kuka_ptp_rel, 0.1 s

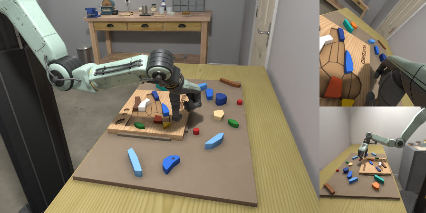R joints -28 24 83 36 -89 -72, 526 380 58, 9 6 -99, -24 97 3, 27, tips 22 24 129, 22 88 130, 8 52 89, -13 48 80. Torso joints 730. Base. Camera 1062 -184 509, -68 57 -47, 66 75 -4

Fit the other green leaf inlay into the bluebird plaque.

PTP_REL {A1 -1.03, A2 0.73, A3 -1.26, A4 -1.90, A5 3.63, A6 2.72}
GRIP(26.3)
